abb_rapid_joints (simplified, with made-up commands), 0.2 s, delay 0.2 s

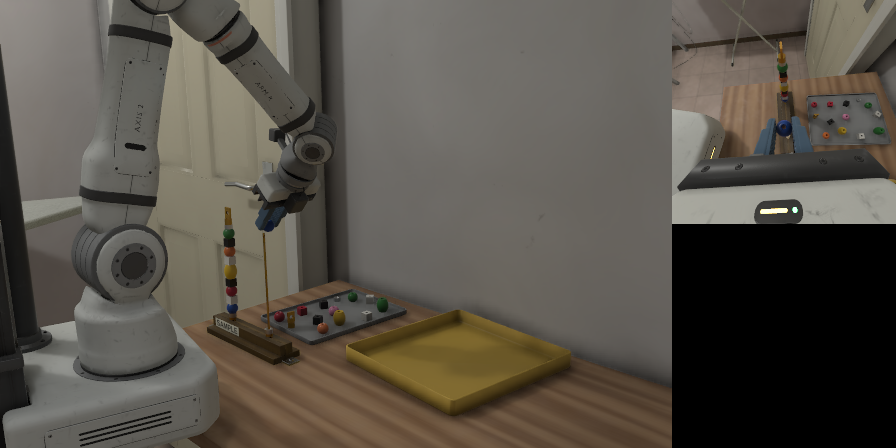R joints -8 7 132 50 58 50, 377 190 271, -15 64 -75, 97 23 -1, 22. Torso joints 511. Base. Camera -159 -1109 614, 45 86 -24, 88 -47 -3
MoveAbsJ [-7.6,6.6,132.5,50.2,58.3,50.5], v10, fine, tool0;
g_MoveTo 21.7;
Set_torso [511.3];
Set_base [0.0,0.0,0.0];

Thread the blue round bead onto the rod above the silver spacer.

MoveAbsJ [-9.2,6.6,132.8,51.3,57.3,50.9], v40, fine, tool0;
g_MoveTo 18.5;
